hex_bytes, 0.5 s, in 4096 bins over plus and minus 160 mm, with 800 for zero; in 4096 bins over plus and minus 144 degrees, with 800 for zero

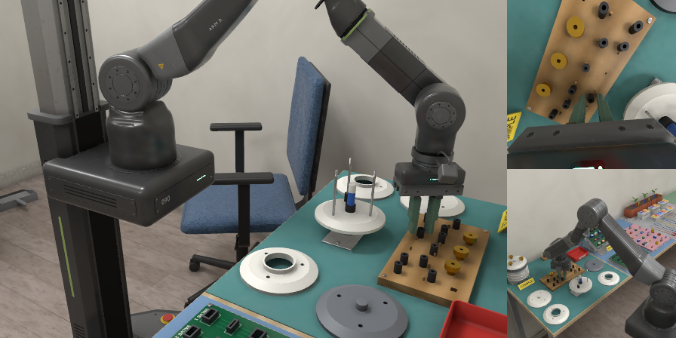R 312 442 773, 0 100 0, -100 0 -3, 20. Base. Camera 480, 0 39 92, 100 0 0

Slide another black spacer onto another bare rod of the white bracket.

7FD7FE807800800800EB0800800800
